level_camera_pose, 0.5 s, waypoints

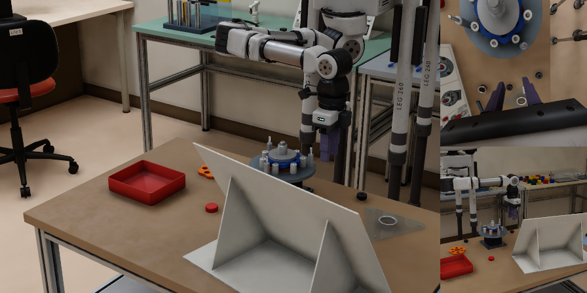R 254 661 1457, 0 100 0, 56 0 83, 37. Base. Camera 1591, -1 40 92, 100 1 0
R564665614500600500556500583037 B500500500

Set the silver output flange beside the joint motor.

R538660632500600500556500583037
